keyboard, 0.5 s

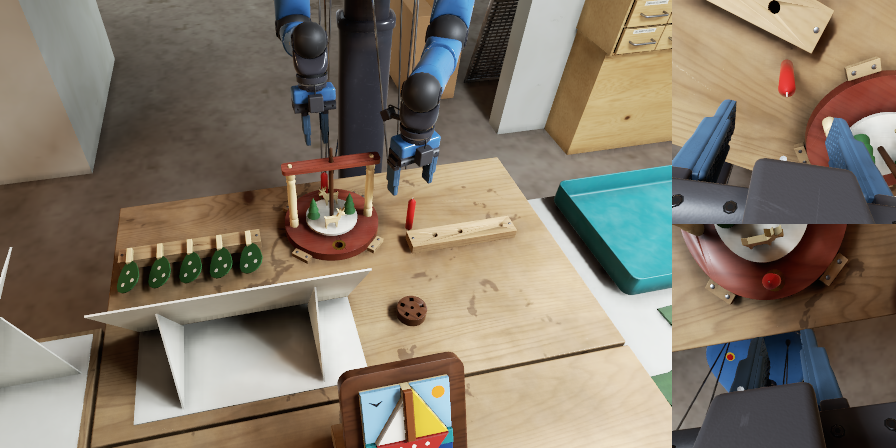R -47 718 1006, 4 98 -21, -98 0 -20, 29. L 164 744 878, 0 100 0, -89 0 -45, 80. Base. Camera 1735, 0 71 71, 100 0 0

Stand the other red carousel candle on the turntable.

R> f1 s1 L> d1 f7 s3
